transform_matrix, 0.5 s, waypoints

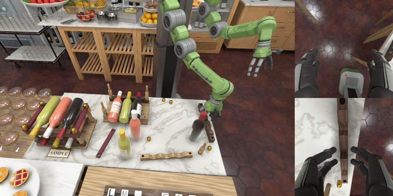R 610 -112 59, 0 0 -100, 37 93 0, 35, tips 19 -26 147, 18 25 147, -18 26 146, -18 -25 147. L 550 244 267, 40 4 -92, 13 -99 1, 126, tips 18 74 147, 18 -74 147, -18 -74 147, -18 74 147. Base. Camera 976 -662 809, -64 26 -73, 37 93 0
right matrix: -0.930 0.366 -0.003 0.610 0.366 0.930 0.000 -0.112 0.003 -0.001 -1.000 0.059; gripper: 0.035; thumb: 0.019 -0.026 0.147; index: 0.018 0.025 0.147; middle: -0.018 0.026 0.146; ring: -0.018 -0.025 0.147
left matrix: 0.907 0.126 0.401 0.550 0.120 -0.992 0.041 0.244 0.403 0.011 -0.915 0.267; gripper: 0.126; thumb: 0.018 0.074 0.147; index: 0.018 -0.074 0.147; middle: -0.018 -0.074 0.147; ring: -0.018 0.074 0.147
base: 0.000 0.000 0.000

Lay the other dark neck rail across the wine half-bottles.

right matrix: -0.930 0.367 -0.001 0.611 0.367 0.930 0.002 -0.112 0.001 0.001 -1.000 0.033; gripper: 0.029; thumb: 0.019 -0.023 0.147; index: 0.018 0.023 0.147; middle: -0.018 0.023 0.147; ring: -0.018 -0.023 0.147
left matrix: 0.908 0.126 0.400 0.550 0.120 -0.992 0.041 0.244 0.402 0.010 -0.915 0.266
